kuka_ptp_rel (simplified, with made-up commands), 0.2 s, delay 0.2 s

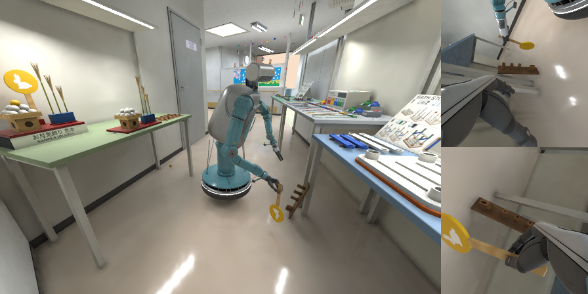R joints 10 17 -38 79 -83 -34 34, 460 -208 314, 59 -60 -54, 65 75 -11, 2, tips 15 37 124, 21 54 126, 4 54 125. L joints 63 63 -106 93 -90 -18 106, 457 301 356, 46 9 -88, -28 96 -4, 96, tips 15 10 124, 21 -103 125, 4 -103 125. Torso joints 19. Base. Camera 381 -1240 1036, -31 88 -37, 95 32 -1

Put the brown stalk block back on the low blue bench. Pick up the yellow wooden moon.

R: PTP_REL {A1 -0.07, A2 -0.08, A3 0.03, A4 0.15, A5 0.11, A6 -0.10, A7 -0.38}
R: GRIP(0.0)
L: PTP_REL {A1 0.06, A2 -0.07, A3 -0.21, A4 -0.30, A5 -1.07, A6 -0.20, A7 1.20}
SET_base({forward 0.0, left -2.4, turn_left -0.11})
